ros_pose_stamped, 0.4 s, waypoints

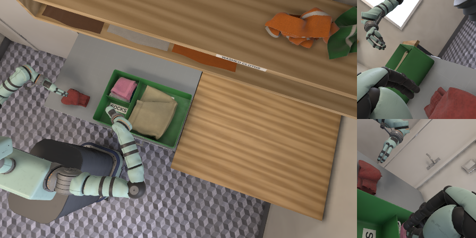R 457 -245 973, 17 26 -95, 52 79 31, 0, tips 10 36 102, 18 41 105, 3 42 106. L 476 123 880, 6 -27 -96, 16 95 -26, 61, tips 13 -3 105, 18 -76 105, 4 -76 105. Base. Camera 322 -680 2073, 19 7 -98, 34 -94 0
right_pose: {position: {x: 0.4566, y: -0.2451, z: 0.9728}, orientation: {x: 0.283, y: 0.946, z: 0.149, w: 0.045}}
right_gripper: {position: 0.0000}
right_thumb: {thumb_x: 0.0096, thumb_y: 0.0358, thumb_z: 0.1022}
right_index: {index_x: 0.0180, index_y: 0.0411, index_z: 0.1050}
right_middle: {middle_x: 0.0028, middle_y: 0.0421, middle_z: 0.1057}
left_pose: {position: {x: 0.4761, y: 0.1233, z: 0.8801}, orientation: {x: 0.075, y: 0.987, z: -0.134, w: 0.041}}
left_gripper: {position: 0.0610}
left_thumb: {thumb_x: 0.0126, thumb_y: -0.0026, thumb_z: 0.1046}
left_index: {index_x: 0.0177, index_y: -0.0761, index_z: 0.1053}
left_middle: {middle_x: 0.0036, middle_y: -0.0762, middle_z: 0.1049}
base: {forward: 0.0000, left: 0.0000, turn_left: 0.000}

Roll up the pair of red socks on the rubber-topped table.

right_pose: {position: {x: 0.4567, y: -0.2452, z: 0.9727}, orientation: {x: 0.283, y: 0.946, z: 0.149, w: 0.045}}
right_thumb: {thumb_x: 0.0088, thumb_y: 0.0379, thumb_z: 0.1020}
right_index: {index_x: 0.0177, index_y: 0.0393, index_z: 0.1053}
right_middle: {middle_x: 0.0031, middle_y: 0.0411, middle_z: 0.1055}
left_pose: {position: {x: 0.4813, y: 0.1347, z: 0.8619}, orientation: {x: 0.074, y: 0.987, z: -0.135, w: 0.037}}
left_gripper: {position: 0.0443}
left_thumb: {thumb_x: 0.0132, thumb_y: -0.0165, thumb_z: 0.1042}
left_index: {index_x: 0.0177, index_y: -0.0666, index_z: 0.1053}
left_middle: {middle_x: 0.0036, middle_y: -0.0698, middle_z: 0.1050}
base: {forward: -0.0001, left: -0.0001, turn_left: 0.000}
